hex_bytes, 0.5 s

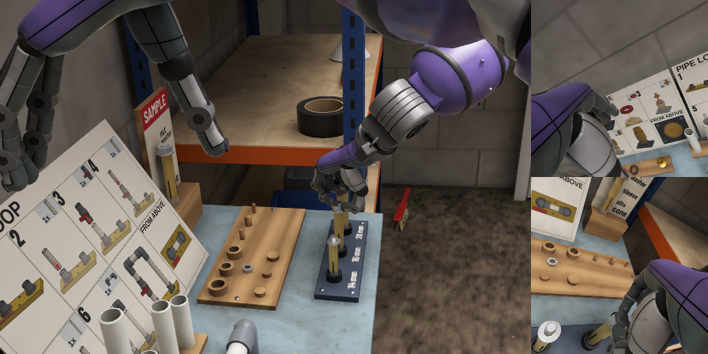R 87 507 859, 0 100 0, -70 0 71, 6, tips 18 31 106, 18 61 108, 7 43 71, -10 40 63. L -103 148 346, 0 100 0, 100 0 8, 96, tips 15 12 123, 21 -106 124, 4 -106 125, -13 -107 122. Base. Camera 597, -3 45 89, 100 7 0

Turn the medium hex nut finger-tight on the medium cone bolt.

8067F58097FC7FDA19FFF8048127FF8008008008018017C58008057CC800800800800800800000800800800800800800800800800800800800800800800
